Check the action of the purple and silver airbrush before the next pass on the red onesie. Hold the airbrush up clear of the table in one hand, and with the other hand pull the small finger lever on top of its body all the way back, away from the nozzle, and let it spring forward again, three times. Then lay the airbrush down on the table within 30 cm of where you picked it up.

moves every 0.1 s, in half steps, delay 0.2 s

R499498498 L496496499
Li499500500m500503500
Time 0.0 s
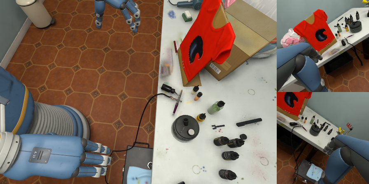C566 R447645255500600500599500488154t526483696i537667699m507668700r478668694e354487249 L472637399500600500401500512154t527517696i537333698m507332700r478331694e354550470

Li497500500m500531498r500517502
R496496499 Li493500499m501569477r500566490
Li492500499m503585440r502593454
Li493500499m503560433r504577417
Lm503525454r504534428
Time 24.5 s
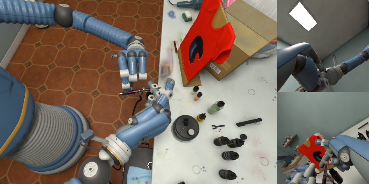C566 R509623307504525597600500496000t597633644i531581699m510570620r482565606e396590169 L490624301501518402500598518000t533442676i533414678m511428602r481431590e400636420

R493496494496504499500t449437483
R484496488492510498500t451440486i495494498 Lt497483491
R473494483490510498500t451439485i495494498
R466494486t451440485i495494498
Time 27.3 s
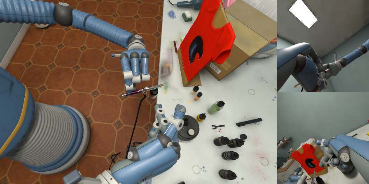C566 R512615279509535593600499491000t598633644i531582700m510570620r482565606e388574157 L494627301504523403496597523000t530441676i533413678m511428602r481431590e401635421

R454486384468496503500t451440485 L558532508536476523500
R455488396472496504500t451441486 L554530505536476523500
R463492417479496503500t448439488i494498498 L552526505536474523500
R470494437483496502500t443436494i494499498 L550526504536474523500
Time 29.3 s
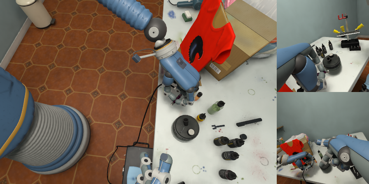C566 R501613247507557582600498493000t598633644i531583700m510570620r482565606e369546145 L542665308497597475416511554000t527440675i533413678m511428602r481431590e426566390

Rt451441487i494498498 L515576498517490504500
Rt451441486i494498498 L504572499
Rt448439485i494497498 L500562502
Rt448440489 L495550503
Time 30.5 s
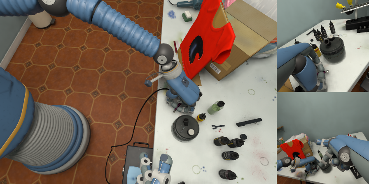C566 R501613247507557582600498493000t598633644i531582700m510570620r482565606e369546145 L546689308493599486412500548000t526439674i533413678m511428602r481431590e429582372

Rt448440489
R498496501t443436490
Rt447438485
Rt450441486
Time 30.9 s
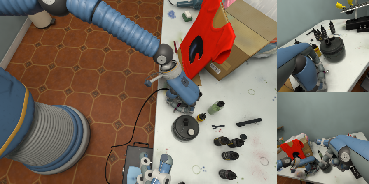C566 R501613247507557582600498493000t599633643i531582700m510570620r482565606e369546145 L546689308493599486412500548000t527439674i533413678m511428602r481431590e429581372

R499496506t448438484
Rt448439484
Rt450441486i494498498
R497496503t450440485i494498498
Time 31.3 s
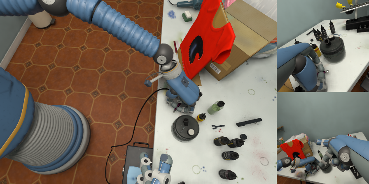C566 R501613247507557582600498493000t598633644i531582700m510570620r482565606e369546145 L546689308493599486412500548000t527439674i533413678m511428602r481431590e429582372

Rt451441486i494498498
Rt450440485i494498498
Rt448439488i494498498 L496494501500500500500t503490495i502510494
Rt443436490i494499498 Lt501497499i501503499
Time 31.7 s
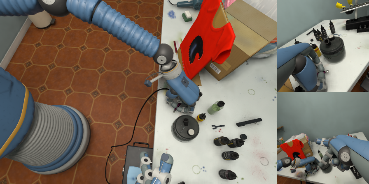C566 R501613247507557582600498493000t604635638i531582700m510570620r482565606e369546145 L546689308493599486412500548000t527439674i533413678m511428602r481431590e429582372

Rt444436488i495500498 Lt500501500i500499500
Rt444437491 Lt500502500i500498500
Rt448439487i495500498 Lt500504500i499496500
Rt448438484i495499498 L493496502t500505500i499494500m500500501r500500501
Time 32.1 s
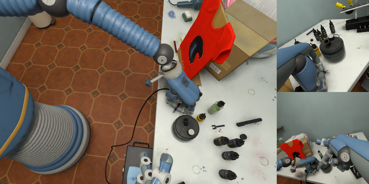C566 R501613247507557582600498493000t598633644i531582700m510570620r482565606e369546145 L546689308492599486412500548000t526441675i533411678m511428602r481431590e429582371

Rt450440485i495499498 Lt501509501i498490500m500501508r500502507
Rt450441486i495499498 Lt502506501m500501509r500504510
Rt448438484i495499498 Lt502504501i499495500m500500510r500504511
Rt448438484i494498498 Li500498500m500500509r500502508
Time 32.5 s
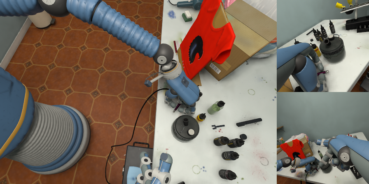C566 R501613247507557582600498493000t598633644i531582700m510570620r482565606e369546145 L546689308492599486412500548007t527449675i532402678m511429608r481433597e429582372

Rt448438484 Lt501500500m500501508r500500505
Rt450440485i494498498 Lt501500500r500500503
Rt448438484i494498498 L495492503r500500502
Rt450441486i494498498 L495476503m500500501
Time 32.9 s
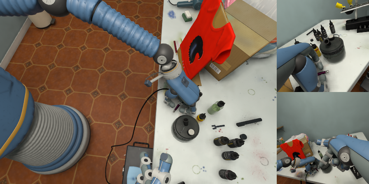C566 R501613247507557582600498493000t598633644i531582700m510570620r482565606e369546145 L546689308492599486412500548009t529450676i532400678m511430618r481435605e429582372

Rt450441486i494498498 L495450503e501500494
Rt448439485i494498498 L491412502e499466504
Rt448439485i494498498 L481384503e496436517
Rt450441487i494498498 L460370511
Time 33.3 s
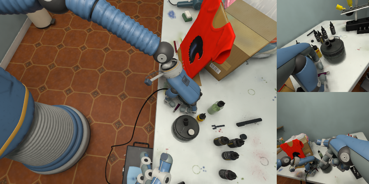C566 R501613247507557582600498493000t598633644i531582700m510570620r482565606e369546145 L546685308493599486412500548009t529450676i532400678m511430619r481435606e429579373

Rt448439485i494498498 L437374515
Rt450441486i494498498 L413388520
Rt448439485i494498498 L398402522
Rt451441487i494498498 L387412526
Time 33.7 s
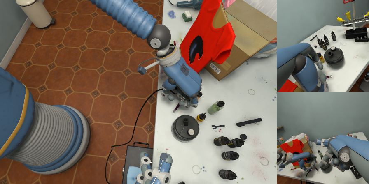C566 R501613247507557582600498493000t598633644i531582700m510570620r482565606e369546145 L539664310494599486412502547009t529450676i532400678m511430619r481435606e426560381

Rt450440486i494498497 L389418526
Rt451441486 L397426524
Rt451441487 L410438521
Rt448440490 L430452516
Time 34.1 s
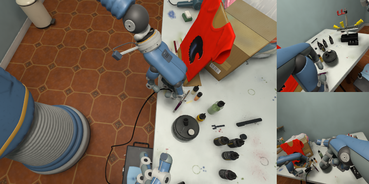C566 R501613247507557582600498493000t599633643i531582700m510570620r482565606e369546145 L521649314496599485412503547009t529450676i532400678m511430619r481435606e416534391

Rt443436490i494499498 L448464512
Rt449440488i494499498 L469478507
Rt448439485i494498498
Rt450441487
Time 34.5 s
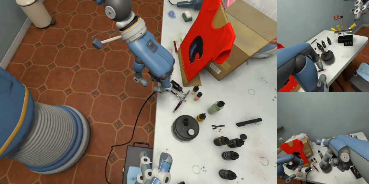C566 R501613247507557582600498493000t598633644i531582700m510570620r482565606e370546145 L510642316495599486412502547009t529450676i532400678m511430619r481435606e407521395

Rt451441486
Rt448439485
Rt446438487i494498498
Rt445438491i494499498
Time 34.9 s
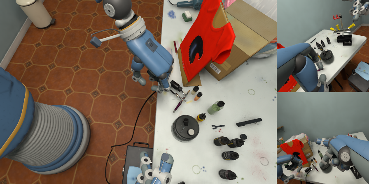C566 R501613247507557582600498493000t603635638i531581700m510570620r482565606e370546145 L509641317493599486412500548009t529450676i532400678m511430619r481435606e406520396

Rt449440488i494499498
R498496501t448439485i494499498
Rt450441486i494498498
Rt451441487i494498498
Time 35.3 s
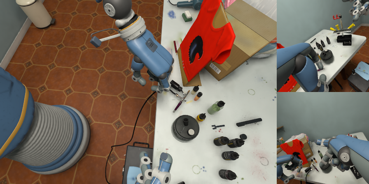C566 R501613247507557582600498493000t598633644i531582700m510570620r482565606e370546145 L509641317493599486412500548009t529450676i532400678m511430619r481435606e406520396

Rt448439484i494498498
Rt448439485i494498498
Rt448439484i494498498
Rt450441486i494498498
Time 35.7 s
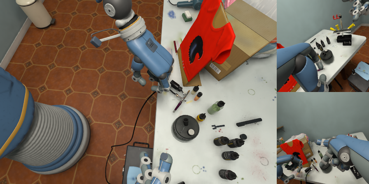C566 R501613247507557582600498493000t598633644i531582700m510570620r482565606e370546145 L509641317493599486412500548009t529450676i532400678m511430619r481435606e406520396

Rt448439485i494498498
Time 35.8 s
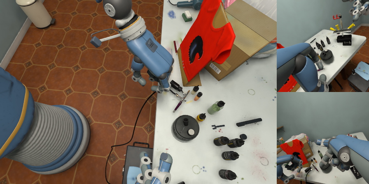C566 R501613247507557582600498493000t598633644i531582700m510570620r482565606e370546145 L509641317493599486412500548009t529450676i532400678m511430619r481435606e406520396

Rt450441487i494498498
Rt450441487i494498498
Rt448439485i494498498
Rt448439485i494498498
Rt450442487i494498498
Rt448439485i494498498
Rt450441486i494498498
Rt448439485i494498498
Rt451442487i494498497
Rt450441486
Rt451441486
Rt451442487
Rt448440490
Rt443436490i494499498
Rt449441488i494499498
Rt448439485i494498498
Rt450441487i494498498
Rt451441486i494498498
Rt448439485i494498498
done
